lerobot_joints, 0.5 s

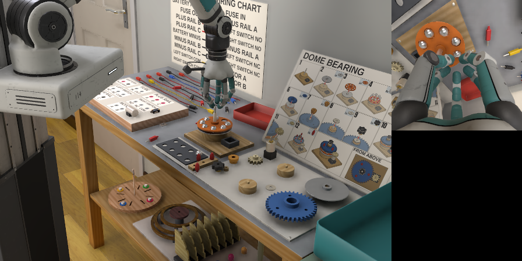R joints -58 49 93 0 38 -2, 362 490 105, 0 0 -100, 49 87 0, 25, tips 0 -20 147, 19 -7 147, 12 17 147, -12 16 146, -19 -6 147. Torso joints 815. Base. Camera 686 -938 682, -24 87 -42, 96 27 0
{"j1.pos": -58.4, "j2.pos": 49.1, "j3.pos": 93.0, "j4.pos": -0.3, "j5.pos": 37.7, "j6.pos": -2.1, "grip.pos": 16, "thumb_x.pos": 0.0, "thumb_y.pos": -20.2, "thumb_z.pos": 146.7, "index_x.pos": 19.4, "index_y.pos": -6.7, "index_z.pos": 147.0, "middle_x.pos": 12.2, "middle_y.pos": 17.0, "middle_z.pos": 146.8, "ring_x.pos": -11.6, "ring_y.pos": 15.9, "ring_z.pos": 146.1, "little_x.pos": -19.5, "little_y.pos": -6.3, "little_z.pos": 146.9, "t1.pos": 814.9, "forward.pos": 0.0, "left.pos": 0.0, "turn_left.pos": 0.0}

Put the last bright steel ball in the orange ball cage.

{"j1.pos": -54.1, "j2.pos": 38.6, "j3.pos": 108.3, "j4.pos": -0.3, "j5.pos": 33.0, "j6.pos": -6.9, "grip.pos": 15, "thumb_x.pos": 0.0, "thumb_y.pos": -20.2, "thumb_z.pos": 146.7, "index_x.pos": 19.3, "index_y.pos": -6.8, "index_z.pos": 147.1, "middle_x.pos": 12.3, "middle_y.pos": 16.8, "middle_z.pos": 146.9, "ring_x.pos": -11.6, "ring_y.pos": 16.7, "ring_z.pos": 146.1, "little_x.pos": -19.3, "little_y.pos": -6.1, "little_z.pos": 146.9, "t1.pos": 814.8, "forward.pos": 0.0, "left.pos": 0.0, "turn_left.pos": 0.0}
